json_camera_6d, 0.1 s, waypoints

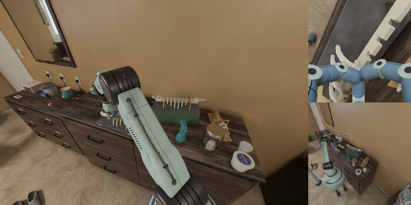R -278 97 820, 8 71 70, 34 -68 65, 2, tips 0 -7 129, 11 3 132, -9 3 132. Base. Head -64 36. Camera 1580, 0 -81 -59
{"arm": {"position": [-0.278, 0.097, 0.820], "rotation": [-0.938, -0.181, 0.294, 0.336, -0.678, 0.654], "gripper": 0.002, "thumb": [0.000, -0.007, 0.129], "index": [0.011, 0.003, 0.132], "middle": [-0.009, 0.003, 0.132]}, "base": [0.000, 0.000, 0.000], "head": [-1.116, 0.628]}

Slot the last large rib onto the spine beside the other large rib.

{"arm": {"position": [-0.278, 0.101, 0.823], "rotation": [-0.936, -0.195, 0.294, 0.345, -0.679, 0.648], "gripper": 0.000, "thumb": [0.000, -0.006, 0.128], "index": [0.002, 0.001, 0.126], "middle": [0.001, 0.000, 0.126]}, "base": [0.000, 0.000, 0.000], "head": [-1.112, 0.630]}
